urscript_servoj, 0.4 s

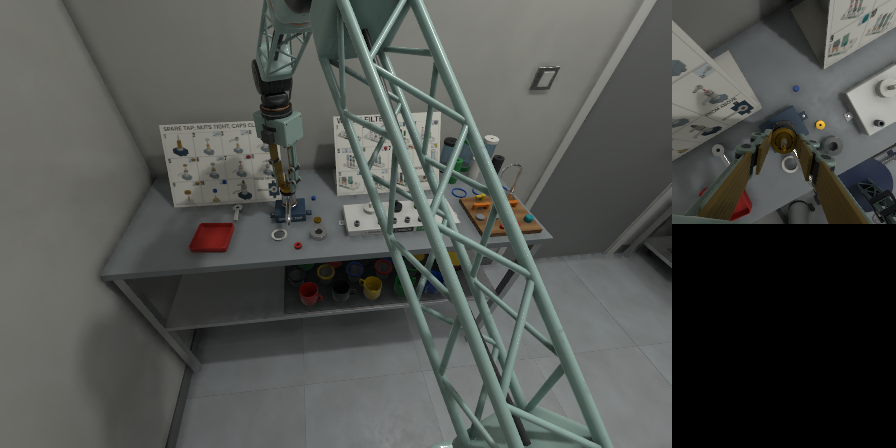R joints -18 48 79 0 53 56, 898 282 148, 0 0 -100, -62 -79 0, 48. Torso joints 143. Camera 62 201 737, 72 -8 -69, -10 -99 0
servoj([-0.3151, 0.8325, 1.3866, -0.0005, 0.9241, 0.9826])
rq_move(186)
set_torso([0.143])

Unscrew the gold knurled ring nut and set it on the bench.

servoj([-0.3155, 0.8308, 1.3882, -0.0025, 0.9218, 0.3433])
rq_move(199)
